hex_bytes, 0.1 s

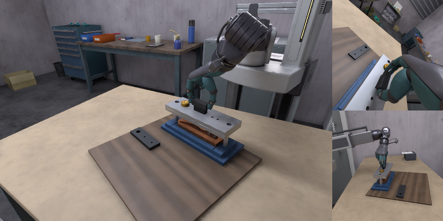R 99 258 530, 6 100 4, -67 1 74, 52, tips 16 13 123, 25 79 123, 7 80 123, -8 29 64, -17 31 56. Base. Camera 407, -1 48 88, 100 3 0

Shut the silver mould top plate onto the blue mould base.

7F67FF7FB8008008009AE800800800800800800800800800800800800800800800800800800
